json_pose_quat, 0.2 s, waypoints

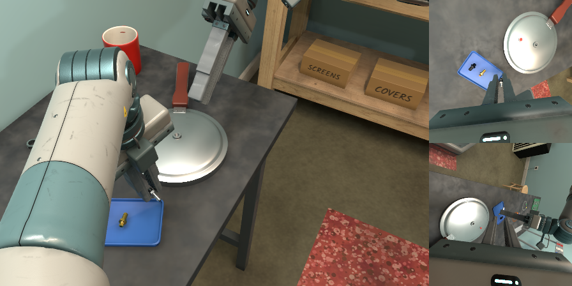R 653 -80 164, 0 76 -66, 0 66 76, 20. L 670 63 64, -1 -20 -98, -27 -94 19, 13. Camera 400 364 599, 31 -61 -73, -88 -47 2
{"right": {"position": [0.653, -0.080, 0.164], "rotation": [0.001, -0.001, -0.910, -0.415], "gripper": 0.020}, "left": {"position": [0.670, 0.063, 0.064], "rotation": [0.098, 0.986, -0.135, 0.009], "gripper": 0.013}}

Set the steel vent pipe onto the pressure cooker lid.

{"right": {"position": [0.653, -0.071, 0.157]}, "left": {"position": [0.666, 0.041, 0.077], "rotation": [0.200, 0.967, 0.156, -0.033], "gripper": 0.000}}
